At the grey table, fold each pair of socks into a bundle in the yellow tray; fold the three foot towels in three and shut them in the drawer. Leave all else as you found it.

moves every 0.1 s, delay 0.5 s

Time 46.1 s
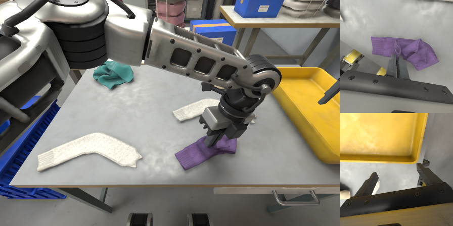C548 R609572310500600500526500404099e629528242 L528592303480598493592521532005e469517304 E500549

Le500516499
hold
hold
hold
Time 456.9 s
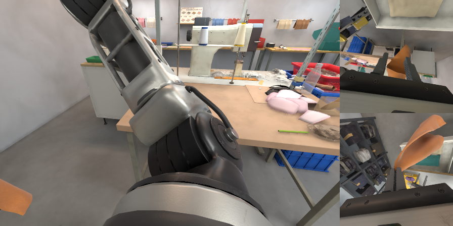C531 R403494279444583495582555484003e468491329 L395562220531570564410500544041e426531132 E420531

E507500
E526499
E556498
E589496
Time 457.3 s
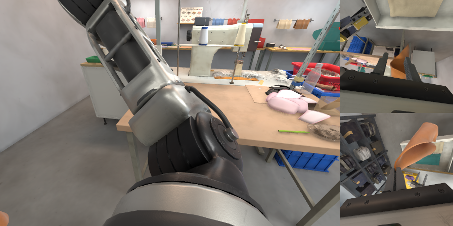C531 R403494278444583495582555484003e468491329 L395562220531570564410500544041e426531132 E420531

E617495
E638495
E649494
E649494
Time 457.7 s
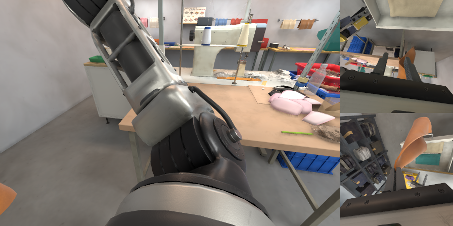C531 R406494284444583499581555479003e474491330 L394562226535570562413500549041e421531136 E424531

E638494
E617495
E588497
E554498
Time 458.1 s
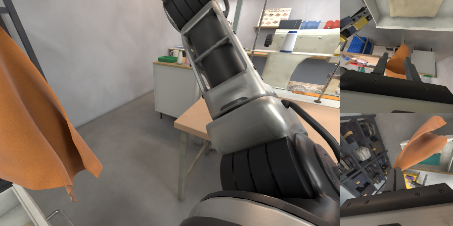C530 R445494322450583526561555442003e526491330 L406562277561570537448500585041e385531186 E453530

hold
hold
hold
hold
